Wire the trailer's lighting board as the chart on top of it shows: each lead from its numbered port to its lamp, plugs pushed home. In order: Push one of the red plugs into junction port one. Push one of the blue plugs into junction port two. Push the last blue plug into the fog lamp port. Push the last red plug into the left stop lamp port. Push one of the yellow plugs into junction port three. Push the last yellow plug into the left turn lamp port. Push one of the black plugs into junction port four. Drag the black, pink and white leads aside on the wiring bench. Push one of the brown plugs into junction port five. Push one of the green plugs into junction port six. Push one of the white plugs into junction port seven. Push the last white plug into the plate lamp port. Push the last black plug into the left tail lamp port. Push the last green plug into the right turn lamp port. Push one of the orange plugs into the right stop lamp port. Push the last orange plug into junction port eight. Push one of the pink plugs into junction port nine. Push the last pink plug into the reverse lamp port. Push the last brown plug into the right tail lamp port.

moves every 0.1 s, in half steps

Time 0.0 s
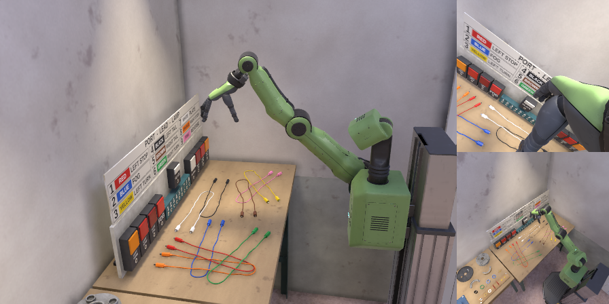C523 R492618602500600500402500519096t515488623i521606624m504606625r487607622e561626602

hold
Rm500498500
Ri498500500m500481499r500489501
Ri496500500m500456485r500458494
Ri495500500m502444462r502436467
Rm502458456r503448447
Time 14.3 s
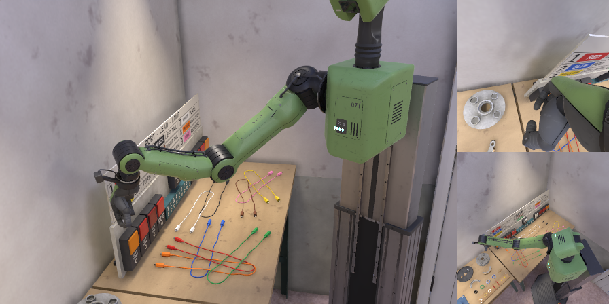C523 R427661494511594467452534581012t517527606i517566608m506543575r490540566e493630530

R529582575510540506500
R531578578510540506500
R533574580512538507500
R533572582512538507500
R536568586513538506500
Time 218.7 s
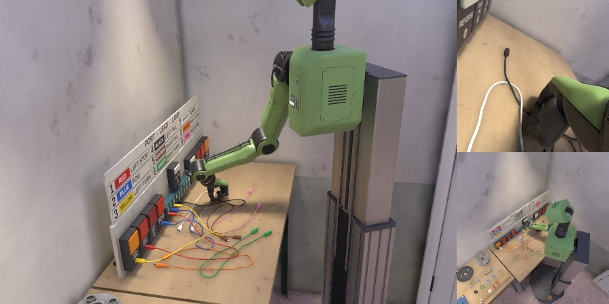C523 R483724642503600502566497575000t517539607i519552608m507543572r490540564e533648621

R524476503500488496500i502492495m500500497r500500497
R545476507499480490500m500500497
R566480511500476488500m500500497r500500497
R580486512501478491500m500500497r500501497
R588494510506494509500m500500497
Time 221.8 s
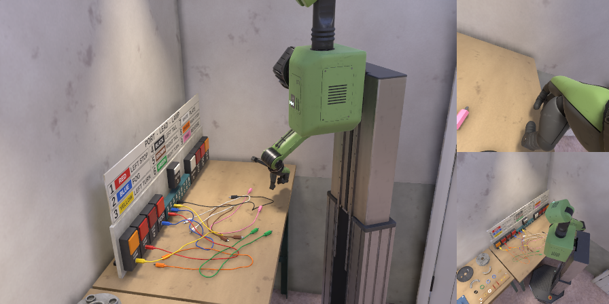C523 R547714652490599512558496581014t518526607i517567608m506544574r490540566e591624646

R500494500
R500500500500500500500
hold
hold
hold
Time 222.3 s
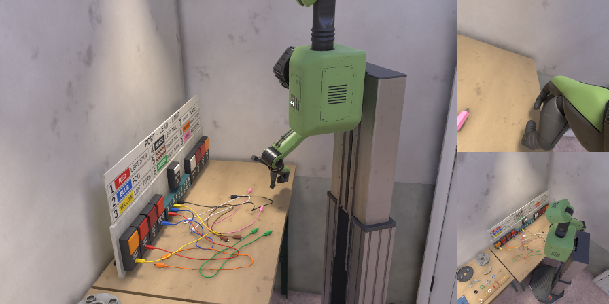C523 R547713652490599512558496581013t518527607i517567608m506544574r490540566e591623646

hold
R487494494493484500500
R474490489486466500500
R462486486479450499500
R454484483478438498500
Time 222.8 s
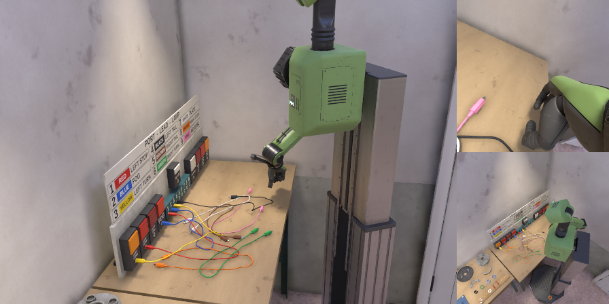C523 R542711650489599500538504593013t518527607i517567608m506544574r490540566e590618650

R452484479479432499500
R450484478482430498500
R453482477485430498500
R453484477487430499500
R453486477488430500500
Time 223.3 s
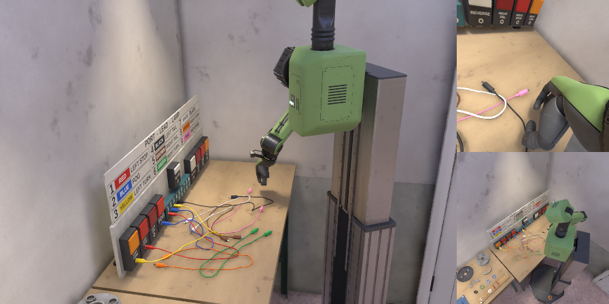C523 R529707643499598479473520594013t518527607i517567608m506544574r490540566e583607661

R453488477490430501500
R453492477491430504500
R455496481491430504500
R456498484491430506500
R459500486492432509500
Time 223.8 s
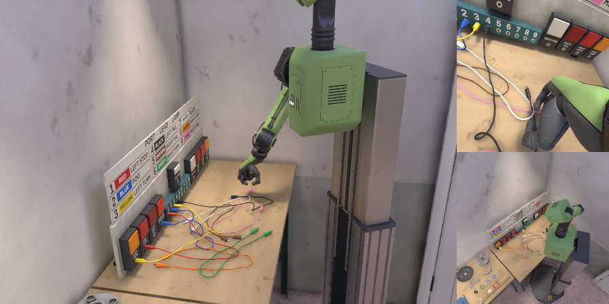C523 R517705637513596475420525555013t518527607i517567608m506544574r490540566e570599669

R466502490491432511500
R474504493489432514500
R488510504489434517500
R502514515489442521500
R517528525491464522500
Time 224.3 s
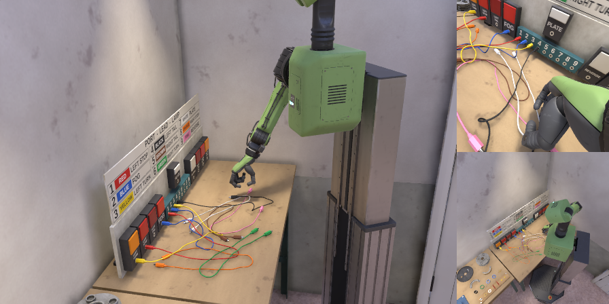C523 R512707638515596476401514495013t518527607i517567608m506544574r490540566e564597670

R526540530494490520500
R524542522500504514500
R512534510504508509500
R503520502
hold
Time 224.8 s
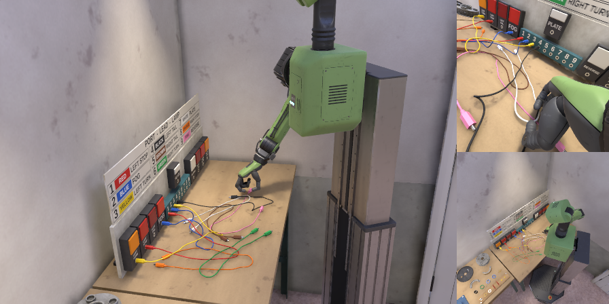C523 R516716643504597476400502493013t518527607i517567608m506544574r490540566e576608664

hold
hold
hold
hold
hold
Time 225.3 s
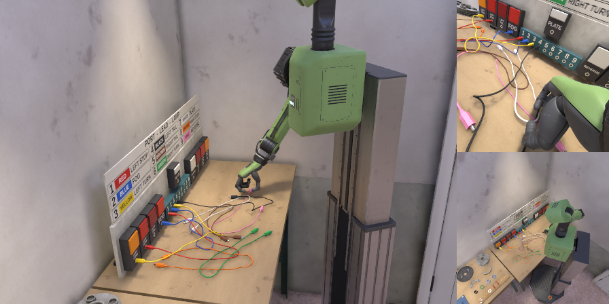C523 R516716643504597476400502493013t518527607i517567608m506544574r490540566e576608663

R501500498
hold
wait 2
R500504488501500503500t500504500i501495500
R499508478500500507500
R498516473502500508500
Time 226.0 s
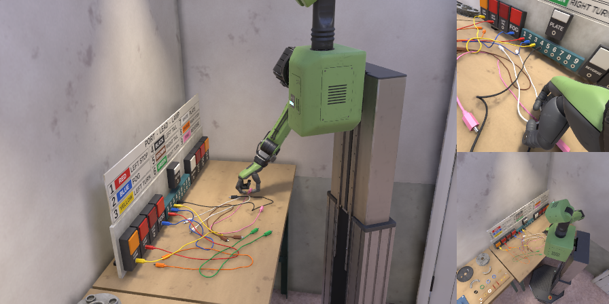C523 R516717640502597475400500493009t518530607i518564608m506544574r490540566e578610662

R499522476502504508500t500502500i500498500
R500526486504506505500t500499499i500498499
R500526496506506501500t500502498i500495498m500500498r500500498
R500520500504506500500t500499499i500499499m500500501r500499500
R499512502503504499500t500503499i500498499m500500499r500500499
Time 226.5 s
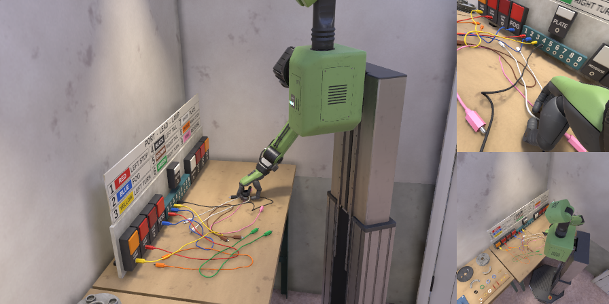C523 R516723637497598479400496498004t518532605i518559607m506543573r490540565e583618655

R500506500t500500501i500503501m500500501r500500501
hold
Rm500500501
hold
Rt500504500i500496500
R500502500t500505500i500495500
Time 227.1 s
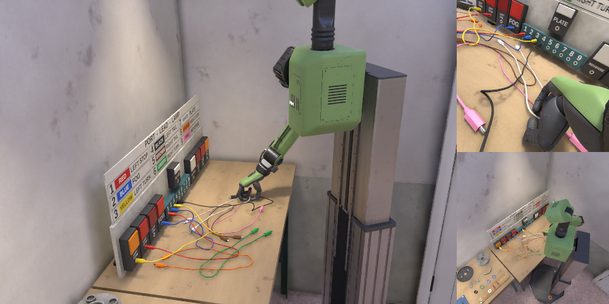C523 R516724637497598480400497498005t518533606i518561608m506543574r490540566e583619654

R500504500501502498500i500495500
Ri501495500
R500502500500500500500i501495500
Rt500501500i501495500
Rt500502500i500495499
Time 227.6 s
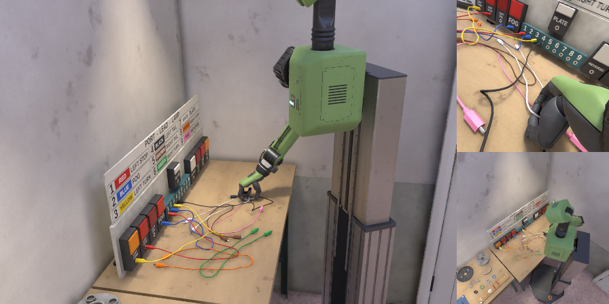C523 R516724637497598480400497499000t518537606i519554608m506543574r490540566e583619654

Rt500503500i501495499
Ri501495499
Rt500504501i500499500
Rt500501500i500498499
Rt500504498i500495497m500500498r500500498
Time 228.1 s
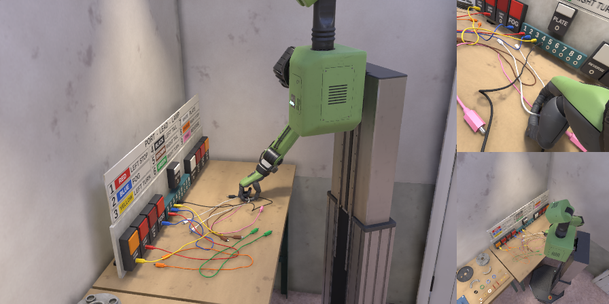C523 R516724637497598480400497499000t517538607i519553609m506543574r490540566e583619654

Rt501507496i501492495m500500497r500500497
R502494501498498499500t501508496i502491495m500500497
R502486501498496499500m500500497r500500497
R494474506496494500500t501506497i502493496m500500497r500500497
R483464508494494499500t500504498i501496497m500500497
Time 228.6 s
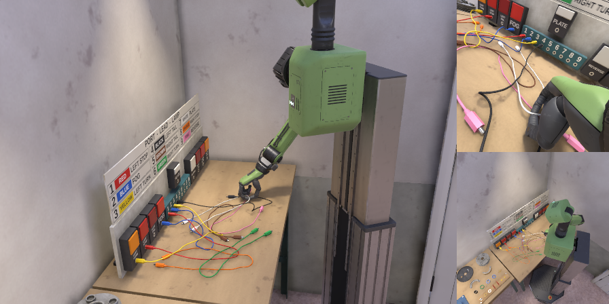C523 R515721638498598478400497496000t518538606i520552608m507544570r490540562e581616657

R468466518496494500500t500503499i500496498m500500497r500500497
R455472526m500500497
R449480532503504499500m500500497r500501498
R445488534507508500500m500501498
R445496534511512502500r500502499
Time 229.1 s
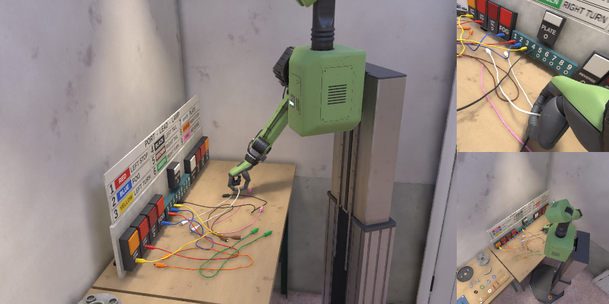C523 R503714645498598479400497497000t517538606i519552608m507544565r490541558e571610664

R447500533512514503500
R448508534515518502500
R449514532517520503500
R457522527517518503500t501504498
R465526523518514502500
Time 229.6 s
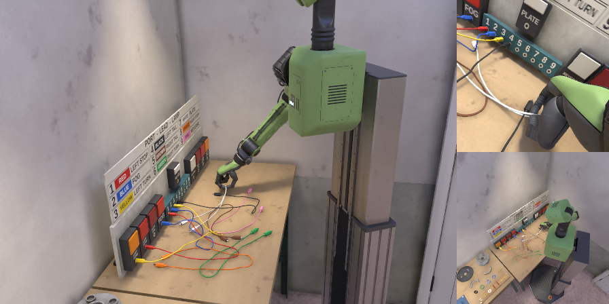C523 R490717654494600493401494512000t517538606i519551608m507544565r490542558e567617660

R474526515513510501500
R481522507509506501500
R489514503
R494504501503500499500
hold
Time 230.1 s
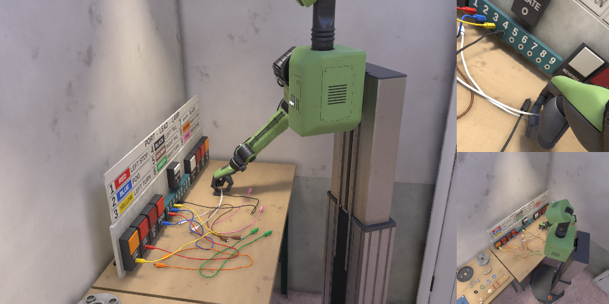C523 R486722657493600501402493517000t517538606i519551608m507544565r490542558e566624655

R500500500
R502500501
R507502511
R513504525500498500500
R519504538500496500500
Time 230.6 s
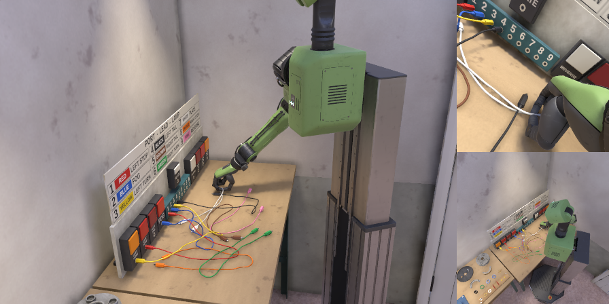C523 R488722661493600501401493516000t518538606i519551608m507544565r490542558e566623656

R521504549
R524504555
R527504559
R525504558500502500500
R522502559500504500500
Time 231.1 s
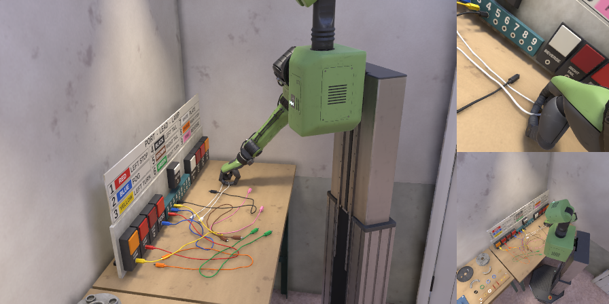C523 R495723676493600501401493516000t518538606i519551608m507544565r490542558e565620659

R520502555502504501500
R519500549502504501500
R516500538500504500500
R511498528500504500500
R505498515
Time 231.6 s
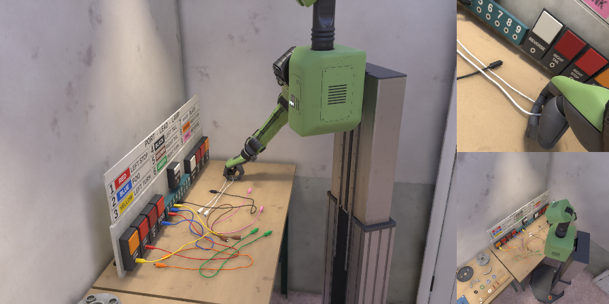C523 R499723687493600501402493519000t517538606i519551608m507544565r490542558e563620659

R501500506
hold
hold
R495490492499508494500
R490478482496516491500
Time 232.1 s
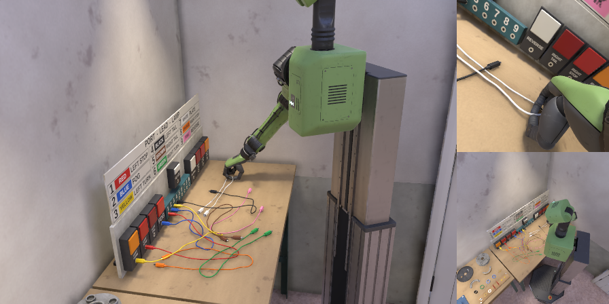C523 R498721686495600501403495523000t517538606i519551608m507544565r490542558e563618660

R483472471496522491500
R475472461498524492500t501505498i501495497m500500499
R467472455500524496500t501506497r500500499
R461474457500524500500t501507497i501494496m500500498r500501499
R454476464502526504500t501508496i502493495
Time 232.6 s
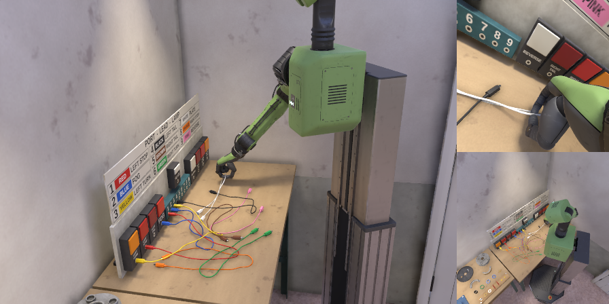C523 R490714676499600500411499545000t517538606i519551608m507545564r490543557e562612664

R449480473506526506500i502492495r500501499
R443486481505526508500
R439492492505526508500t501507497i500493496m500501500
R436504500505528508500t501504498i501496498
R441514508504534505500
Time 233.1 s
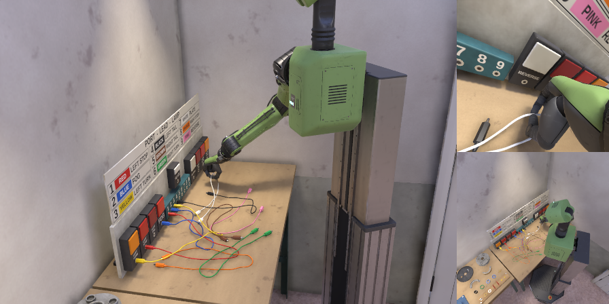C523 R474713673493600506426491567000t518538606i519551608m507545563r490544556e557622658

R455526512500540500500m500500501r500499501
R468534513497544498500i501495497
R485532509495540497500t501506498i501494497
R497524505495532497500t501506497i501494496m500500499r500500499
R502510504498520499500i501494497
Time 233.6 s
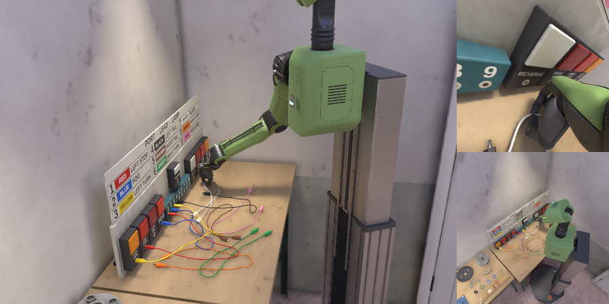C523 R468721675497600504454495588000t518538606i520551608m507545563r490543556e546635646

R501502503t500503499i500496498
Rm500499501r500500501
R500498500m500499502
hold
Rr500500501
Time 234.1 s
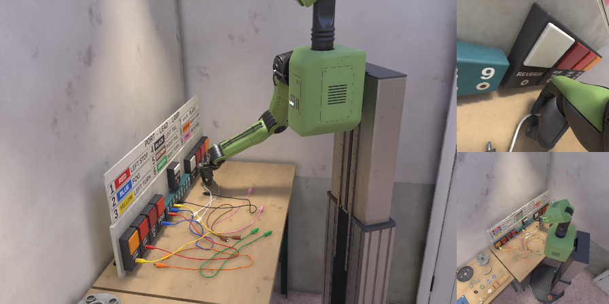C523 R468721675497600504455495589000t517538606i519551608m507544564r490543557e545636645

R503490495500504500500
R509478489503508499500m500500501
R513472480503510499500
R514470466500510500500
R517472458500508500500t501504498
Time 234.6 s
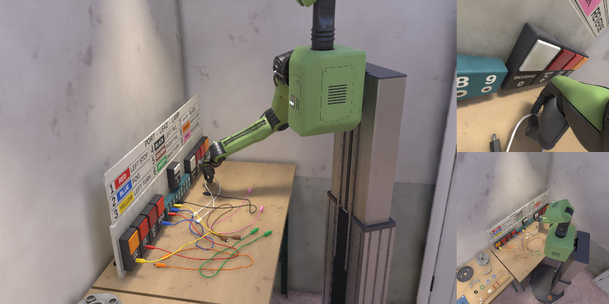C523 R471714670498600505462494592000t517538606i519551608m507544565r490543558e549634647

R514476455498508499500t501505498i501495497m500501499
R505480451496510500500t501506497i501494496r500500499
R492484452496512500500t501507497m500501498
R472492466495516497500t501506497
R457502482495520497500t501503499i501496498
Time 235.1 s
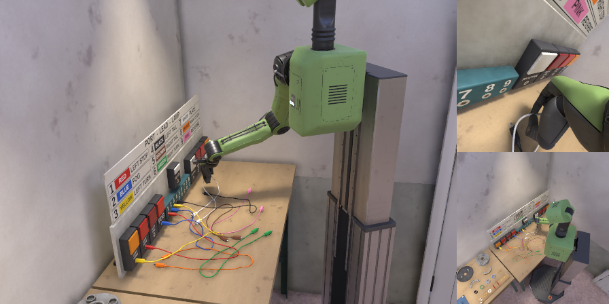C523 R469710659499600502473498596000t517538606i519551608m507545563r490543557e548637644

R457516504496520500500m500499501
R467528522496518500500r500500501
R484536525496516500500t501504498
R496536521496514500500t501505498i501495497
R502530515497516501500t501506497i501494496m500501499r500500499
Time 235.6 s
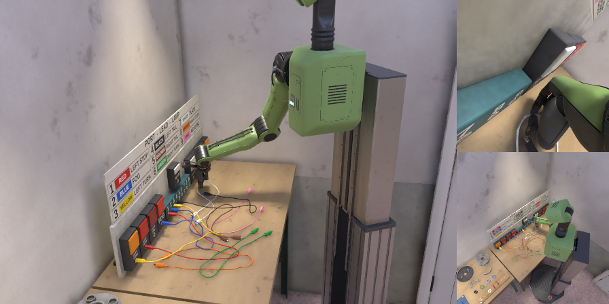C523 R463719663500600498489502599000t518538606i520551608m507544564r490543558e536641636

R504522509497516501500t501505498i501495497
R504512505499510502500t500504498
R502502504500504500500i500496498
Rm500499501r500500501
R500498500
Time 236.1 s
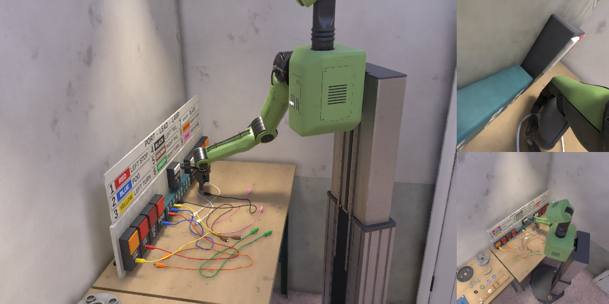C523 R464721665499600497496503600000t517538606i519551608m507545564r490543557e533641634

hold
Rm500500501
hold
R498500499
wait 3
R501504498t501502499i501498498m500500501r500499501
R503506499t500497500i499505500m500499504r500498504
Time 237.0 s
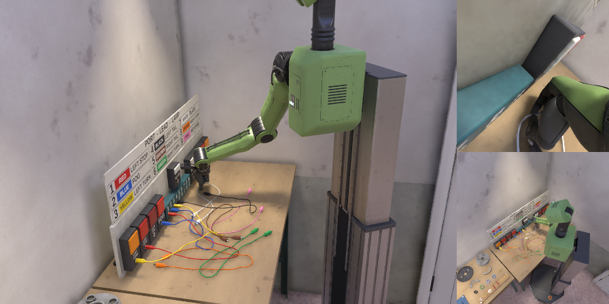C523 R463721664499600497496503600000t517538606i519551608m507544565r490542558e533641634

R501504498500500500500t500491500i498512500m500499505r500499505
R500498500t500489502i498514500m499500506r500499506
R503490499502500501500t500490502i498512500m500500502r500499505
R507480500503500502500t500496500i499505500m500500502
R515472498505500503500m500500503
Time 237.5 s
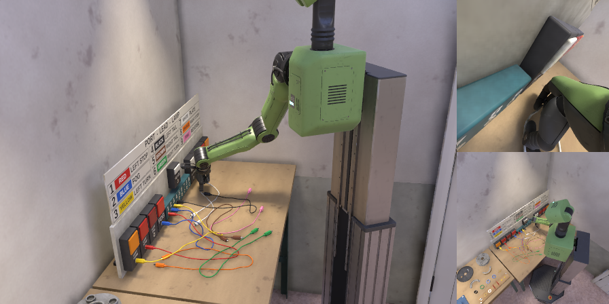C523 R464720664499600498496502600013t517527607i517567608m507543571r490540565e535641635

R522468495505500503500
R524474492505500503500
R521482492m500500501
R512490496
hold
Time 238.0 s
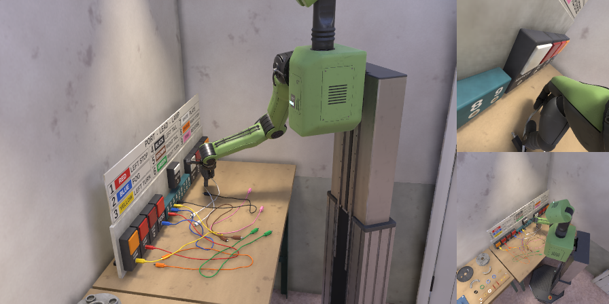C523 R469713663496600502496498600013t517527606i517567608m506543574r490540566e542639640

hold
R500502500500500500500
R504496498
R516474489504500500500
R531450477507502500500
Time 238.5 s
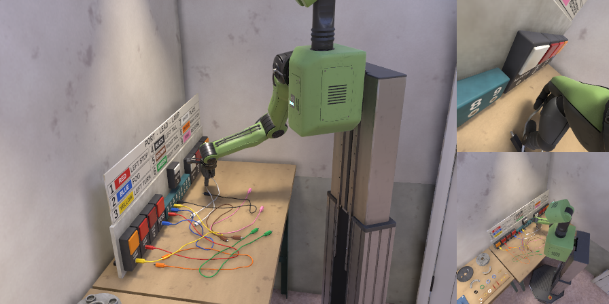C523 R471711662496600503496497600013t517527606i517567608m506543574r490540566e544638642

R557448458507514497500
R579460441504528493500
R589486433500542486500
R585512433498550480500
R561542448498546477500
